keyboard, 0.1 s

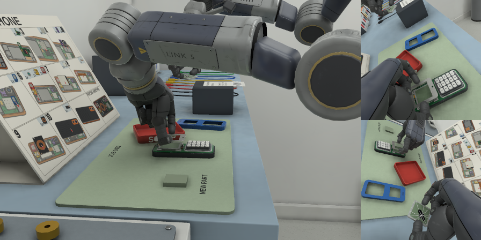R 13 139 900, 7 100 -6, -63 0 -78, 19, tips 17 23 107, 17 69 108, 6 45 63, -10 43 56, -22 42 51. L -23 214 635, 19 98 -2, -11 0 -99, 23, tips 17 -21 107, 17 -72 108, 6 -45 64, -11 -43 56, -22 -41 51. Base. Camera 243, 0 26 96, 100 2 0

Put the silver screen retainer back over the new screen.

R> x15 L> f1 x15
